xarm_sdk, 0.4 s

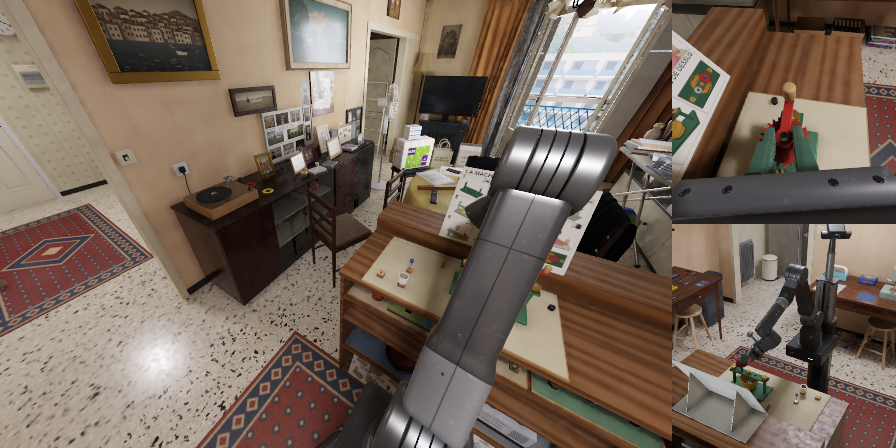R 634 -133 190, 20 -69 -69, -96 -27 0, 19. Base. Camera -95 50 687, 68 47 -57, 57 -82 0
arm.set_servo_cartesian([634.0, -132.7, 189.9, -179.9, -46.0, -74.2])
arm.set_gripper_position(146)
base.move(0.0, 0.0, 0.0)

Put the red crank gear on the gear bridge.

arm.set_servo_cartesian([634.6, -129.7, 187.4, -180.4, -45.1, -75.3])
arm.set_gripper_position(100)
